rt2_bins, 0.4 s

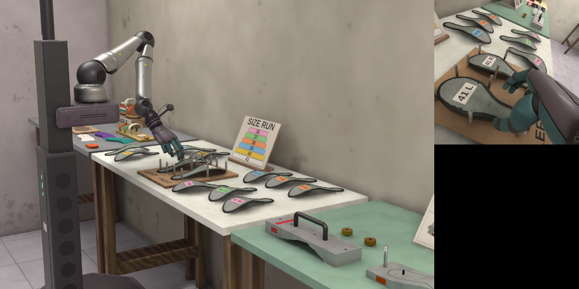R 338 -185 72, 33 -4 -94, 2 -100 5, 58, tips 15 10 125, 24 83 126, 6 83 126, -10 40 66, -21 40 58. Base. Camera -700 -2239 601, 50 84 -21, 86 -51 0

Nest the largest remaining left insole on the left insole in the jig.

0 183 158 156 103 103 137 100 128 128 128 128 128 128 128 128 128 128 128 128 128 128 128 128 128 128
